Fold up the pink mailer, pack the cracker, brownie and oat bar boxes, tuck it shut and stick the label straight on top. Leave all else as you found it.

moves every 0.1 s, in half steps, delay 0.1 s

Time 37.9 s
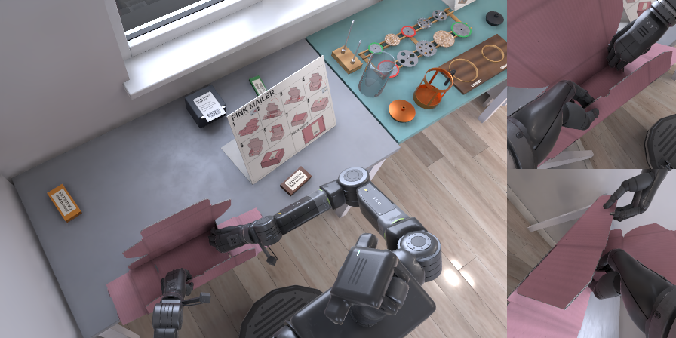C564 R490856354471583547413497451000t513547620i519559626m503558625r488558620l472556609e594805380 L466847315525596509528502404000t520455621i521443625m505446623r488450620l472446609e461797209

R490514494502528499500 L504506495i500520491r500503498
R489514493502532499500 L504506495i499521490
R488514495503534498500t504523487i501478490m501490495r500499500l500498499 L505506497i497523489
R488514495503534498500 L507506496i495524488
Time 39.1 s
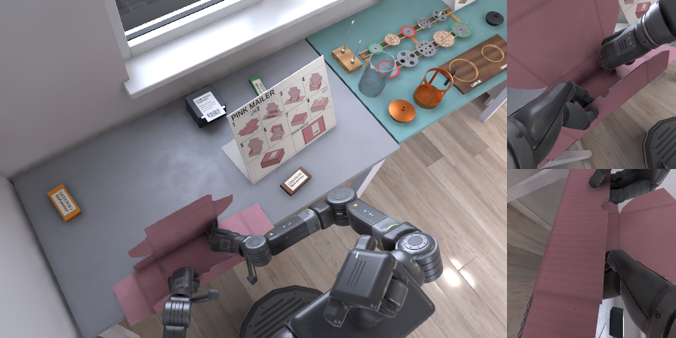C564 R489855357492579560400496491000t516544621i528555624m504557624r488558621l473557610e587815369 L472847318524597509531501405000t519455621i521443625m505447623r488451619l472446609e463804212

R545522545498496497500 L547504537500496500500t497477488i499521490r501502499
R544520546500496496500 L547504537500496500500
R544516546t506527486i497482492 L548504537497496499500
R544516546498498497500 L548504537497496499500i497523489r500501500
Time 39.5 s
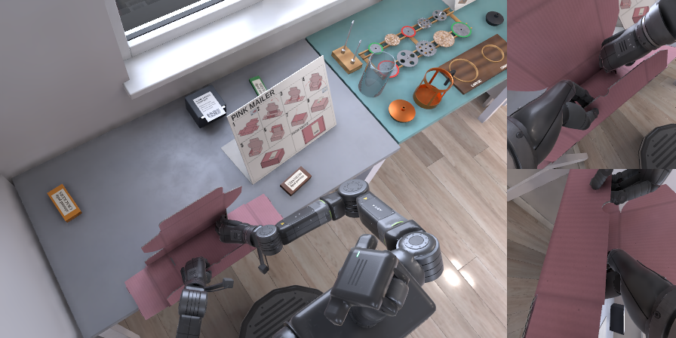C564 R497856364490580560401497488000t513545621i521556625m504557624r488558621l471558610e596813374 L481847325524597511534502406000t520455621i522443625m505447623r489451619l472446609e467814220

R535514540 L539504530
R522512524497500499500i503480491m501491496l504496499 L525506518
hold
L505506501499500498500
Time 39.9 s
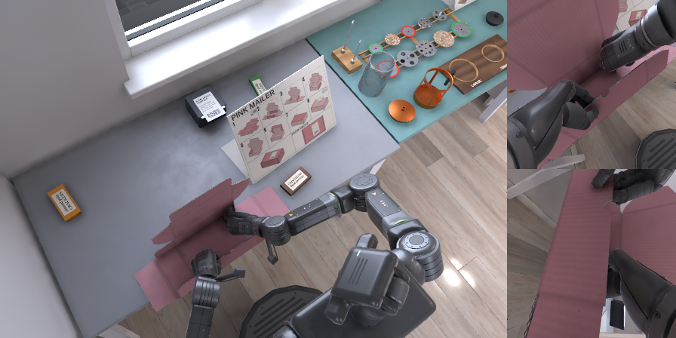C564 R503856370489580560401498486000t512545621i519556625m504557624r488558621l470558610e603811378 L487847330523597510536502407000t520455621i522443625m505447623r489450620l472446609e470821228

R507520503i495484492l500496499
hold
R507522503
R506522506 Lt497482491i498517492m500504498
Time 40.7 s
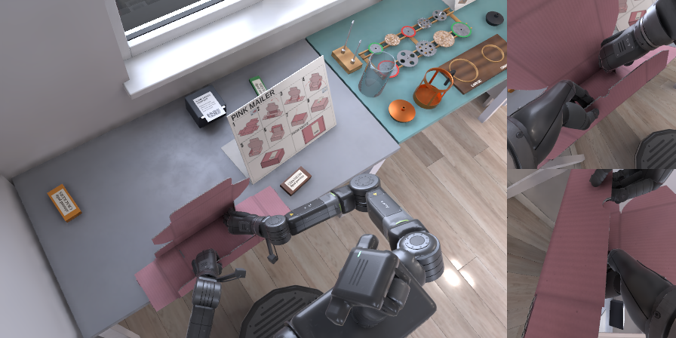C564 R502856370489579560401497486000t513544622i522556625m504557624r488558621l472557610e603811378 L488847330523597511536502407000t520456622i521442625m504446624r489450620l472446609e470821228

L500504504500500500500t500501500i501498500m500497500r500497500l500497500
L499494503t500502500i500497500m500497500r500497500l500497500
L499456498t498511501i500492500m500491501r500488501l500490500
L497418495t495521501i499487500m500485501r500482501l500485500
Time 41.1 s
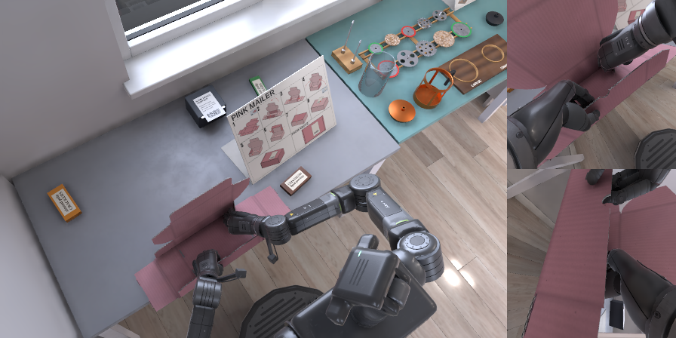C564 R502856370489579560401497485000t513544622i522556624m504557624r488558621l472557610e603812378 L488847330524597510536501407004t520460622i522440625m504443623r489447620l472442609e470821227

L477412488504496495500t494528501i499484500m500485501r499479501l500482500
L453436484508492490500t496527500i499482500m500484501r499480501l499480500
L422464481512490488500t499519501i500482500m500482501r500485501l501484500
L402486484513490487500t500514501i500482500m500480501r500483501l501486498e493454434
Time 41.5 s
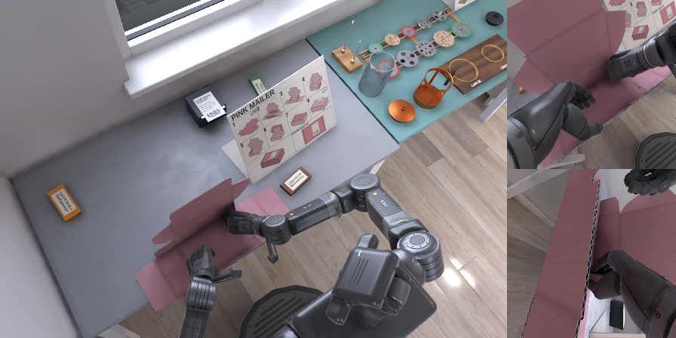C564 R502856370489579560401497485000t513544622i522556624m504557624r488557621l472557610e603812378 L483832327526595514538503408049t515488624i521422625m504426625r488424622l472421610e465815226

L390496486512490488500t500509501m500484500r500485500l501491497e499460443
L386500489511492491500t500505500l500492497e499466459
L387500490509492492500l500495498e496472474
L389504494508492493500l500497499e496484489
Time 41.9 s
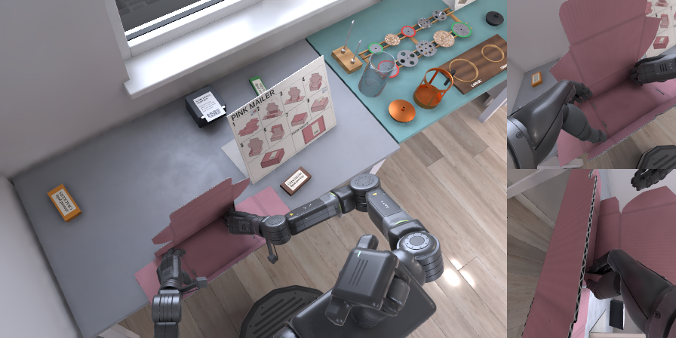C564 R502856370489579560401497485000t513544622i522556624m504557624r488557621l472557610e603812378 L463830324532592524544508411083t515503625i521404625m504405626r488405622l473406607e463806215

L409518508507492496500
L428534524508492498500
L440544531508490498500
L441544533509490499500
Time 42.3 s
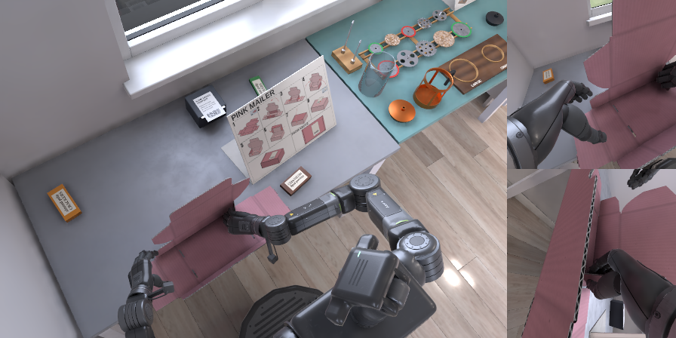C564 R502856370489579560401497485000t513544622i522556624m504557624r488557621l472557610e603811378 L444833324534589531549511414084t515503624i521404625m504404625r488404622l472403606e463806215

L442544532509490499500
L444544531509492499500t500498500i500502500m500502500r500501500l500502501
L464534521503496498500t500493501i500504501r500502500
L485526514499500498500t500498500i500502500r500501500
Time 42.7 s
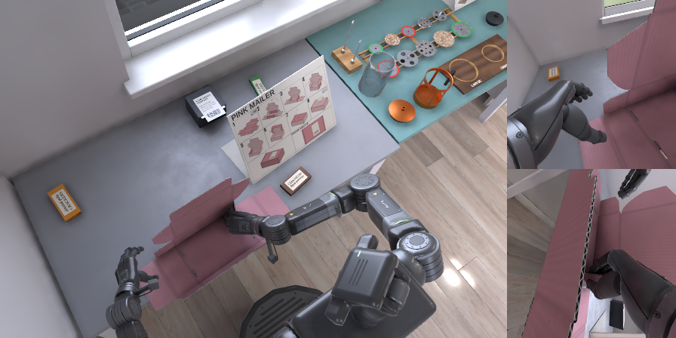C564 R502856370489579560401497485000t513544622i522556624m504557624r488557621l472557610e603812378 L432842330533586539555516418083t515502624i521404625m504404625r488404622l472403606e464812223

L497518511496502498500t500497500i500502500r500503500l500502501
L502518511495504499500t500487500i500507500m500504500r500505500l500504502
L503514512495504499500t500498500i500502500m500505500r500503500
L505510513496504498500t500496500i500502500m500502500r500505500l500504501
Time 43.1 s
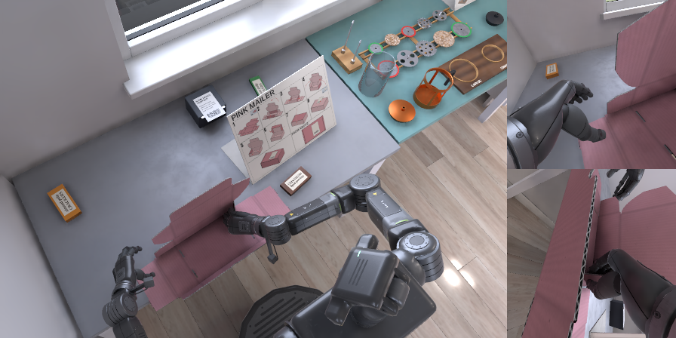C564 R502856370489579560401497485000t513544622i522556624m504557624r488557621l472557610e603812378 L430847332535586537554514417073t515496625i521409626m504407625r488407622l472406608e463814227

L511508514496504498500t501486499i500509500m500506500
L516504516496504498500t500499500i500503500m500504500l500502501
L535504523t500496500i500503500m500504500r500502500
L548500530497502499500t500508500i500497500m500501500
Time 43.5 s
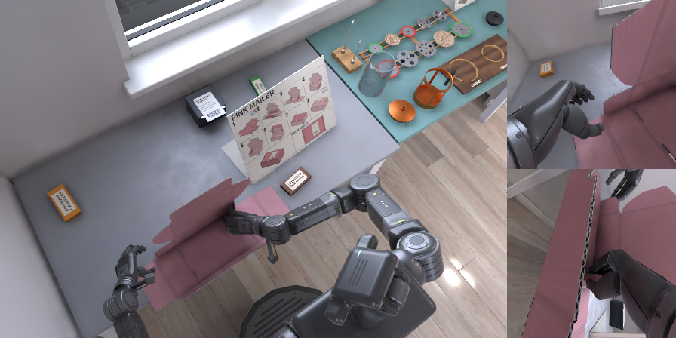C564 R502856370489579560401497485000t513544622i522556624m504557624r488557621l472557610e603812378 L432849334538586534552511415055t515485625i521416626m504413625r488412622l472410609e463815229

L538500524
L514498512
hold
hold
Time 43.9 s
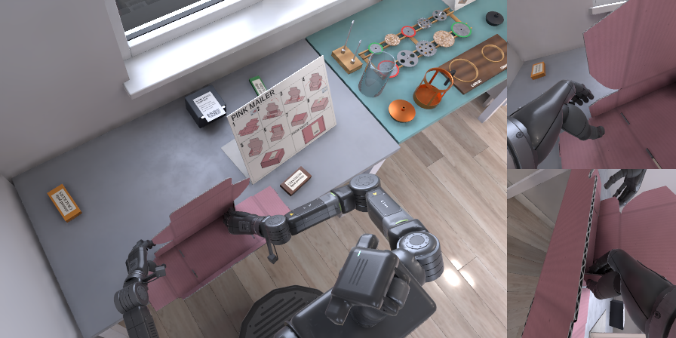C564 R502856370489579560401497485000t513544622i522556624m504557624r488557621l472557610e603812378 L439849338538586533551510415063t515492625i521414626m504414625r488413622l472411609e464816231

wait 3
L499502505
hold
L500502504
hold
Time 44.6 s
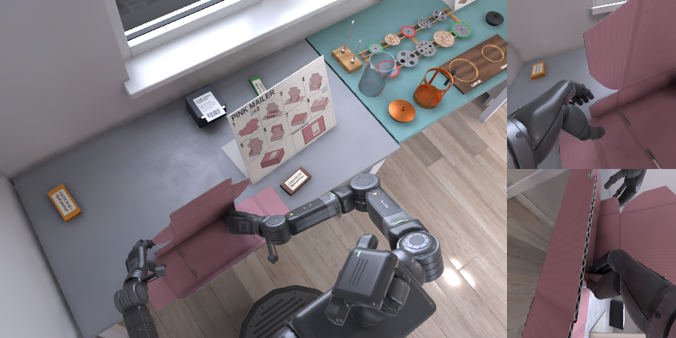C564 R502856370489579560401497485000t513544622i522556624m504557624r488557621l472557610e603812378 L439849338538586533551510415064t515492625i521414626m504414625r488413622l472411609e463816231

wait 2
L520498483495506503500
L539496463491512505500t500499500m500502500r500502500l500501500
L555496456491512505500t500497500m500501500l500502500
L562500463494508501500t500485499i500506500m500504500
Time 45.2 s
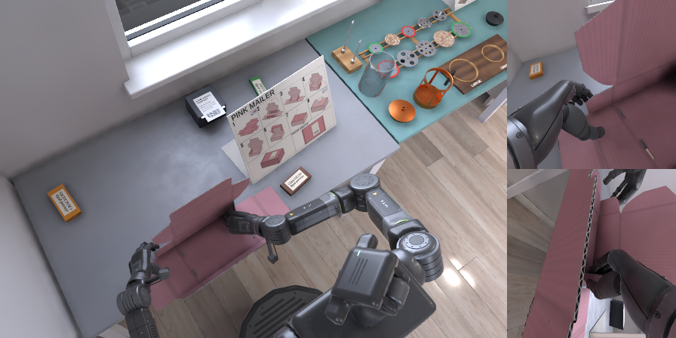C564 R502856370489579560401497485000t513544622i522556624m504557624r488557621l472557610e603812378 L443848334538588529547508412063t515492625i521414626m504414625r488414622l472412609e464814227

L571502483498504501500t501472496i500515499m500507499r500504500l500503500
L575504502504502502500t502470493i500517498m500508498l500503500
L574504526512500505500t500513500i500498499m500497500r500499500l500499500
L568508544517502506500
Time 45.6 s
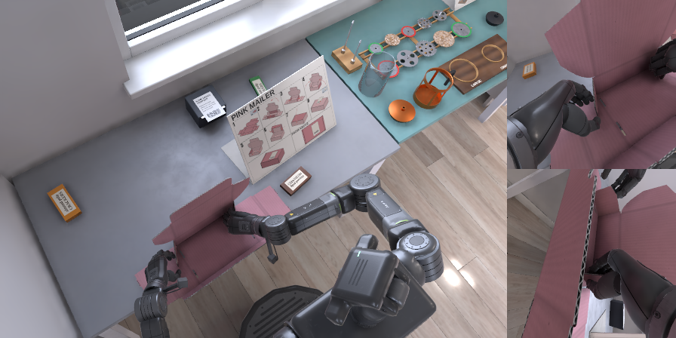C564 R502856371489579560401497486000t513544621i522556624m504557624r488557621l472557610e603811378 L456848329536589527545509411029t516467622i520425625m504421624r488418622l473416610e467814219

L551510563522502510500i502485501
L533512571526502512500i503487501
L513506550520500509500
R507524503 L503502521i500501500
